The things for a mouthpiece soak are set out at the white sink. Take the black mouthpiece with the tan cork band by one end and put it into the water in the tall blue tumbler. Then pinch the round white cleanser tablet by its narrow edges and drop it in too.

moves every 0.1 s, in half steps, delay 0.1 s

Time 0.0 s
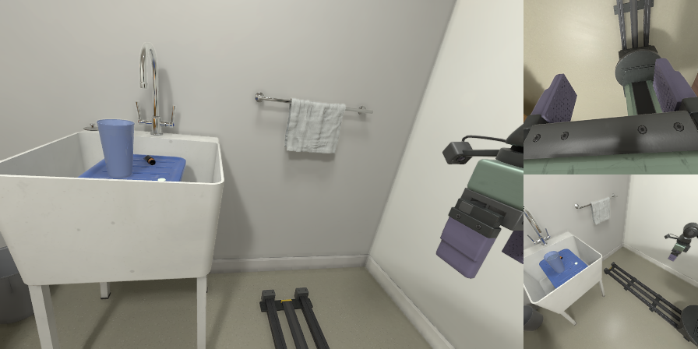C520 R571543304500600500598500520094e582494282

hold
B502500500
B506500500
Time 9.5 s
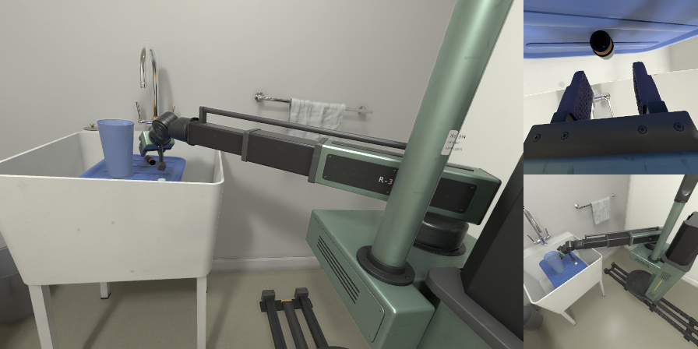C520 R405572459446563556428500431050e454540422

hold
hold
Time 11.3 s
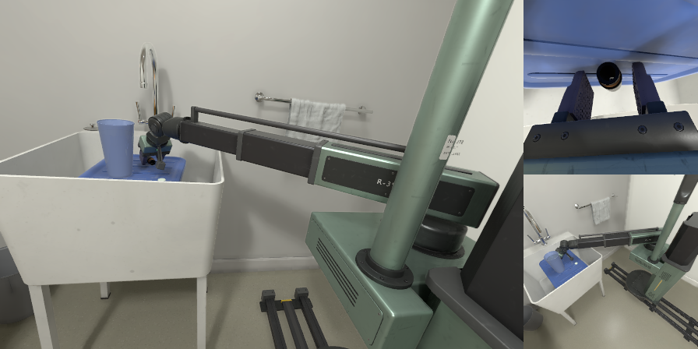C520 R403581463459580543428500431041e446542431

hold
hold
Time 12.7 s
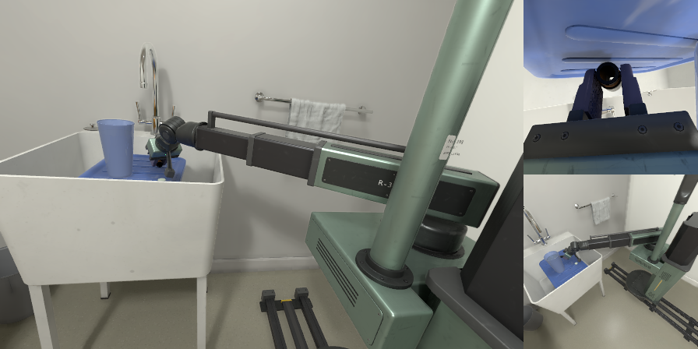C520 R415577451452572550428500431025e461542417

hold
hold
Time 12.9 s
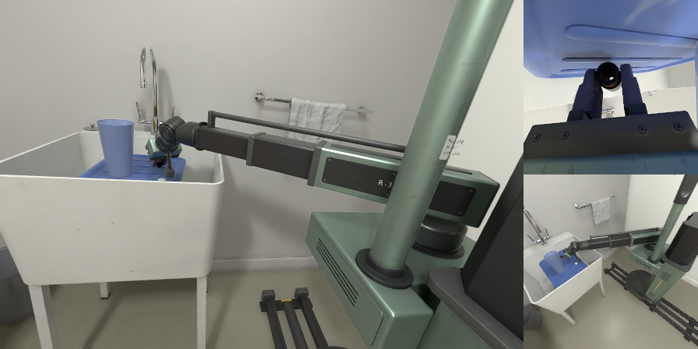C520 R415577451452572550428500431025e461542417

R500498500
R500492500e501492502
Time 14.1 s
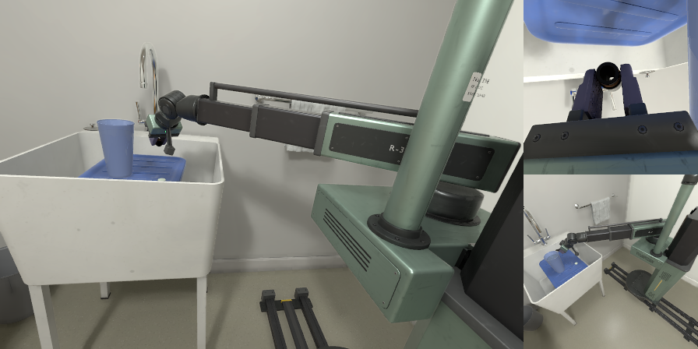C520 R415557451451571551428500431025e462523417

R500448500e502458499
R500448500496500497500e503458501
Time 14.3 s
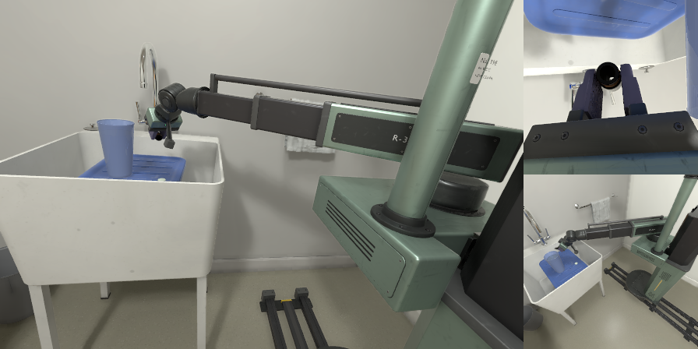C520 R415552451451571551428500431025e462518417

R500450500e503458501
R501450502e502458499
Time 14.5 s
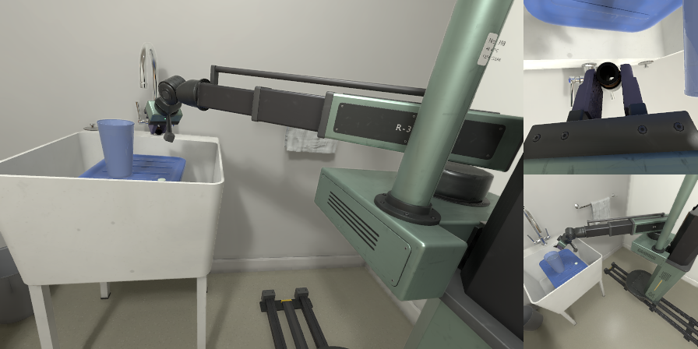C520 R415547451451571551428500431025e462513417

R500450500e502458499
R500450500e502458499
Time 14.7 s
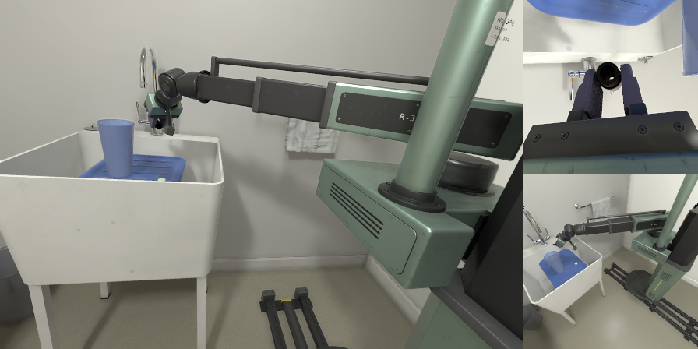C520 R415542451451571551428500431025e462508417

R500448500e502458499
R500450500e502458499
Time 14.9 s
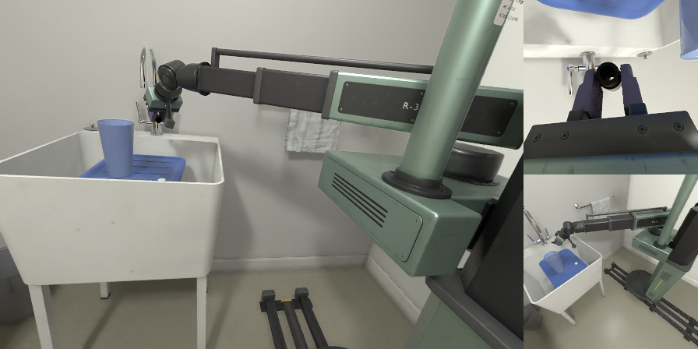C520 R415537451451571551428500431025e462503417

R500448500e502458499
R500448500e502458499
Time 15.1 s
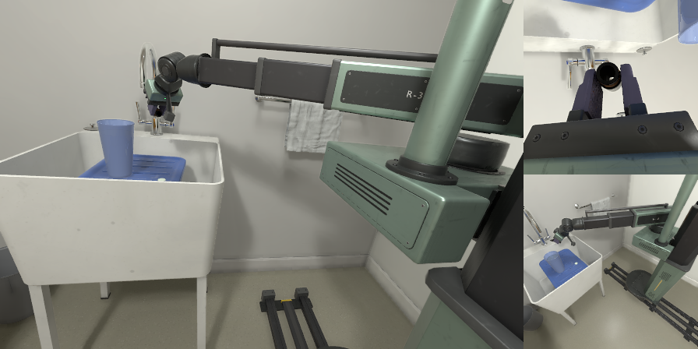C520 R415532451451571551428500431025e462498417

R500448500e502458499
R500448500e502458499
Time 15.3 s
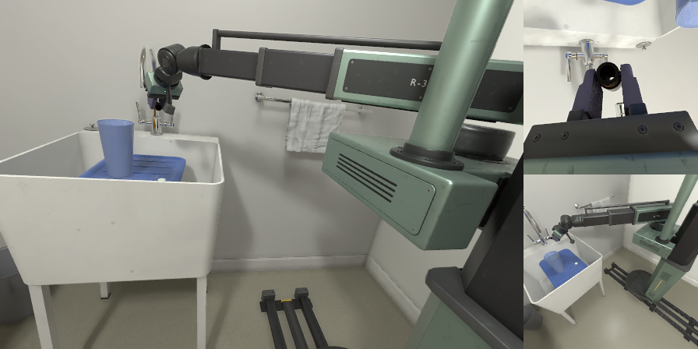C520 R415527451451571551428500431025e462493417

R500450500e502458499
R500452500e500458500
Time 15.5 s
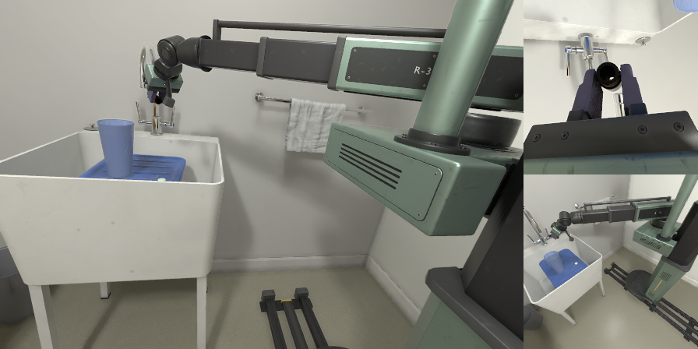C520 R415522451451571551428500431025e462488417

R500456500e498458501
R500464500e497460504
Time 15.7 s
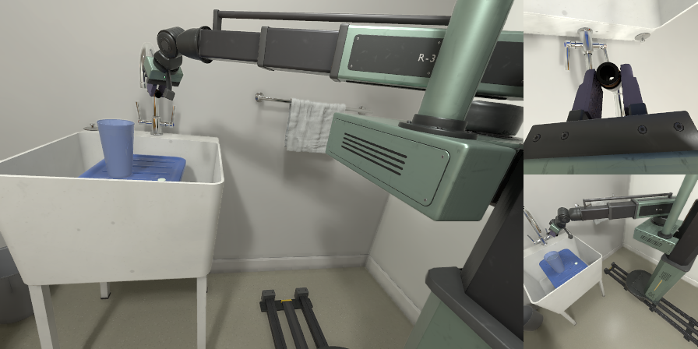C520 R415517451452571550428500431025e462483417

R500476500e498474501
R500488500e500488500
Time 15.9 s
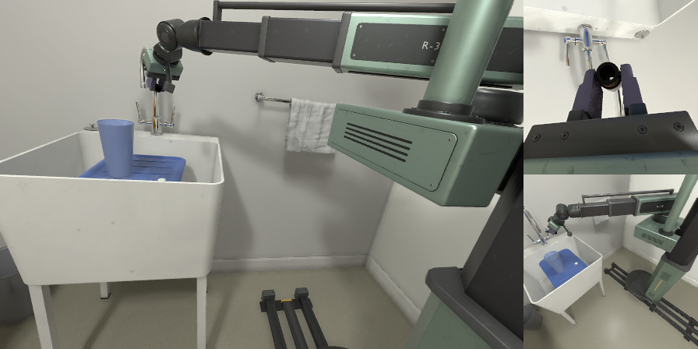C520 R415513451452572550428500431025e461479417

R500498500
hold
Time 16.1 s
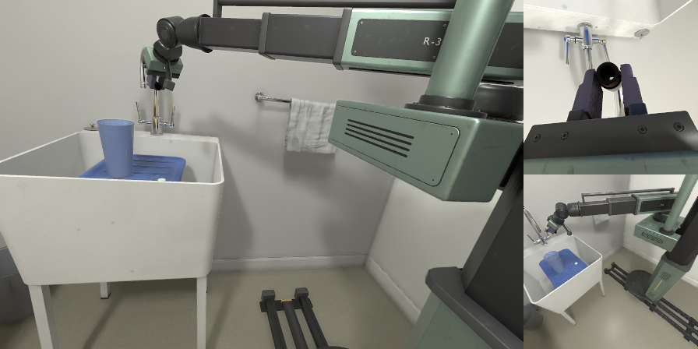C520 R415512451452572550428500431025e461477417

hold
hold
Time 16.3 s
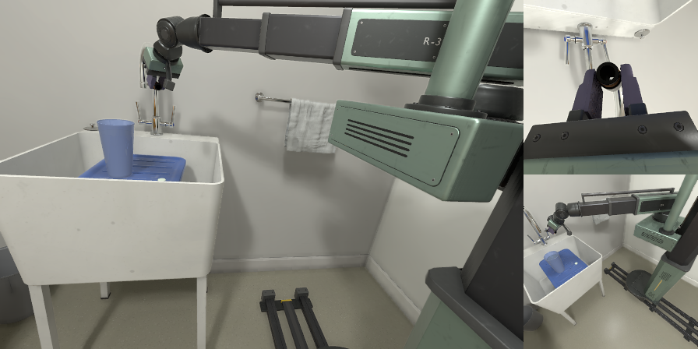C520 R415512451452572550428500431025e461477417

R495508494491506500500
R489516488480512501500
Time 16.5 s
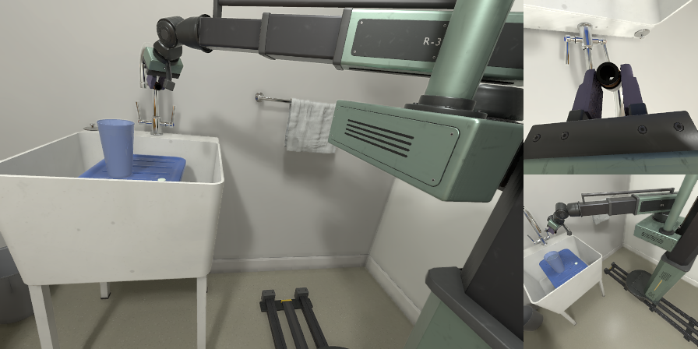C520 R415513451452573549427499431025e461477417

R485526481470518500500
R481530476461524498500
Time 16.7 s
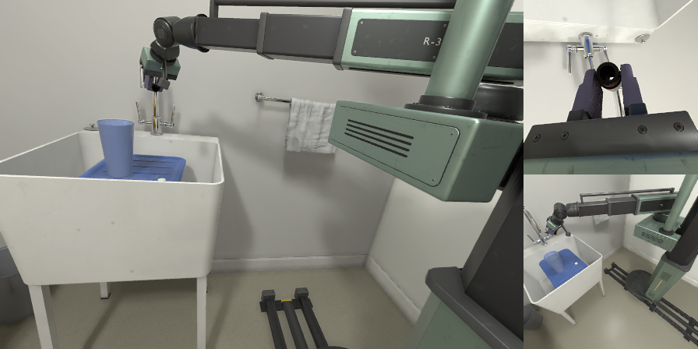C520 R413515449455577545424493436025e459477417

R477530474457526495500
R479526473457526495500
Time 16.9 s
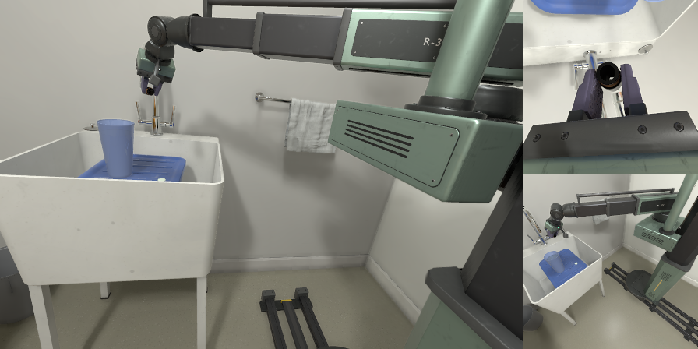C520 R411518446460584537418484446025e455477418

R478524471459528494500
R478520471458528493500
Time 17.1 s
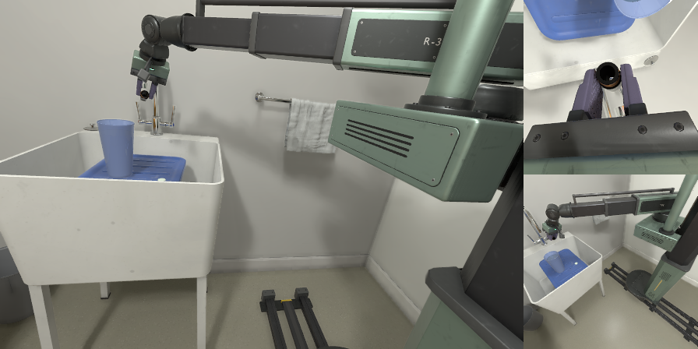C520 R409521443464590526412478458025e450477420

R478518471459526490500
R478514471458526488500
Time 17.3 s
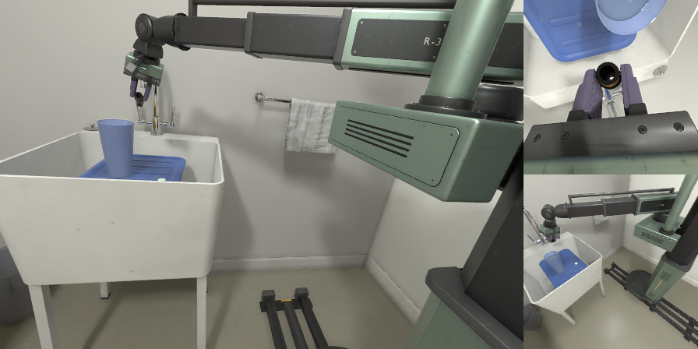C520 R406523439470594515408475471025e445477422

R475510470460526487500
R475504470459524485500
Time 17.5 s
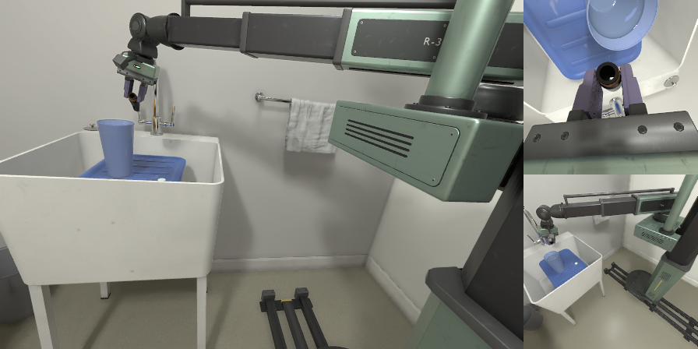C520 R404524436475597503404476485025e440477425

R477500469458524484500
R477496469461524482500
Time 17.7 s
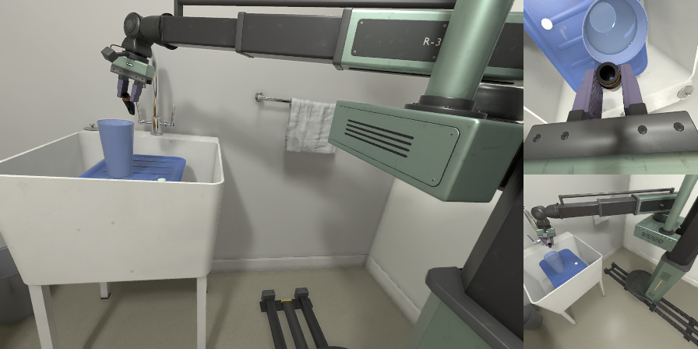C520 R401525433480597489402480498025e435477428

R478492471463520481500
R480488474467516484500
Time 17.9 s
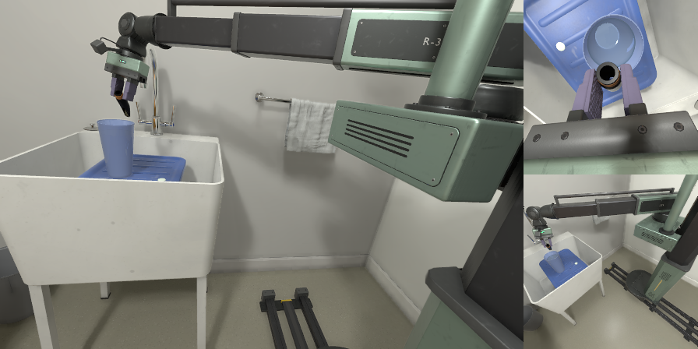C520 R398524429486596477401488509025e430477430

R484490481475512486500
R488492486483508489500
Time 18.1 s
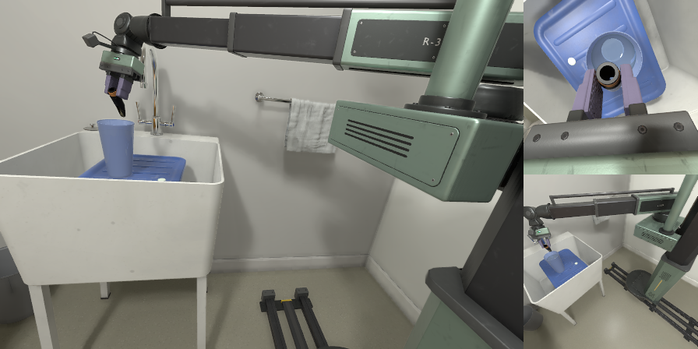C520 R396523427490594466401495516025e425477433

R494494492490504494500
hold
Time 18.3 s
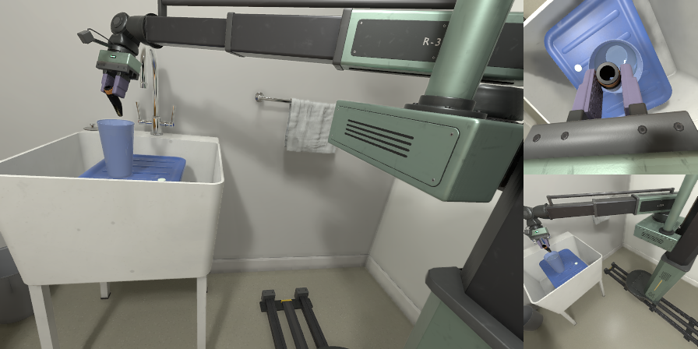C520 R395522425493592461402500518025e422477434

hold
hold
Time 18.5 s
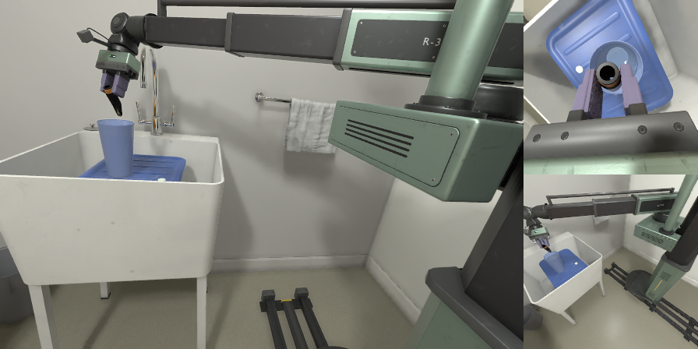C520 R395522425493592461402500519025e422477435

R500502500
R500508500e500508500
